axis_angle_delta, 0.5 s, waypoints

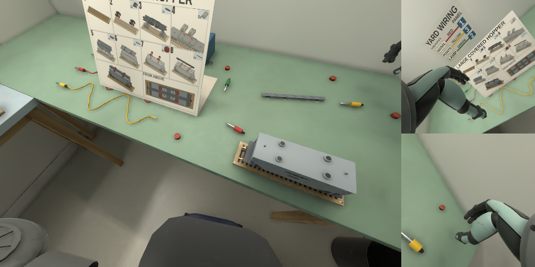R 680 -418 910, 1 0 -100, 100 10 1, 33, tips 13 17 105, 18 62 105, 3 62 105. L 460 433 1145, 0 0 -100, -100 10 0, 72, tips 13 3 104, 17 -82 105, 3 -82 105. Base. Camera 233 17 1199, 47 14 -87, 18 -98 -6

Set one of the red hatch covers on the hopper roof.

right position: -0.5 -0.1 0.3; rotation: 0.18 -0.98 -0.03 0.3; thumb: 0.0 0.0 0.0; index: 0.0 0.0 0.0; middle: 0.0 -0.1 0.0
left position: -0.6 -0.2 0.4; rotation: 0.20 -0.98 0.00 0.3; gripper: 7.3; thumb: 0.0 0.1 0.0; index: 0.0 0.0 0.0; middle: 0.0 0.0 0.0
base: 3.3 2.2 4.3
